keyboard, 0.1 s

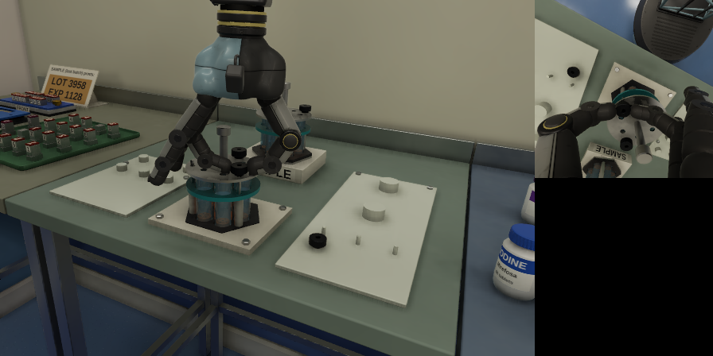R -31 201 521, 0 100 -1, -100 0 6, 19, tips 0 -23 158, 30 104 173, 0 19 160, -30 97 175. Camera 295, 2 37 93, 100 -4 0

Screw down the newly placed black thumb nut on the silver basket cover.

> d1 q3 thumb 0 -1 0
